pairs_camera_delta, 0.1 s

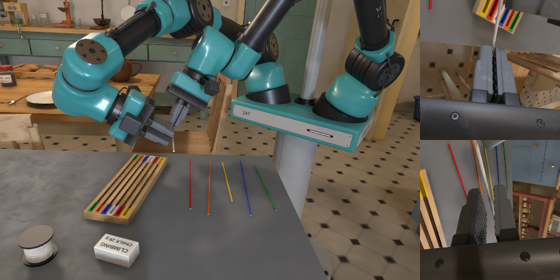R -94 -13 618, 83 44 33, 54 -79 -29, 12. L -83 -46 686, -45 89 0, -84 -43 -34, 2. Camera 339, 5 -91 -42

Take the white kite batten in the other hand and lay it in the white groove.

R: position x=+6 y=+4 z=+2 | L: position x=+0 y=+0 z=+0 grip=-1
